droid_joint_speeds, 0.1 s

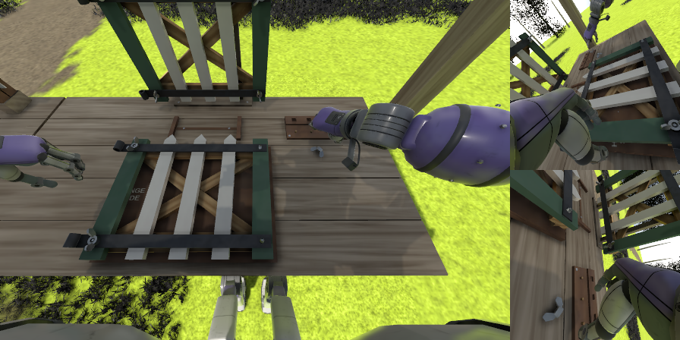R joints 83 65 -82 124 26 -54 19, 500 -218 928, 39 -36 -84, 68 73 0, 42, tips 15 8 124, 15 86 126, 6 44 74, -10 40 66. L joints 91 108 -82 108 129 -61 -74, 312 430 991, 0 0 -100, -50 87 0, 36, tips 15 -21 124, 24 -72 126, 6 -72 125, -10 -40 66. Torso joints 460. Base. Head 0 60. Camera 139 0 1330, 50 0 -87, 0 -100 0

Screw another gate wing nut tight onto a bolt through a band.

[-0.34, -0.10, -0.06, -0.26, -0.45, 0.24, 0.20, 0.56, 0.000, 0.000, 0.000, 0.000, 0.000, 0.000, 0.000, 0.000, 0.000, 0.000, 0.000, 0.000, 0.00, 0.01, 0.00, 0.01, 0.00, 0.00, 0.00, 0.62, 0.000, 0.000, 0.000, 0.000, 0.000, 0.000, 0.000, 0.000, 0.000, 0.000, 0.000, 0.000, 0.000, 0.000, 0.000, 0.00, 0.00, 0.00]
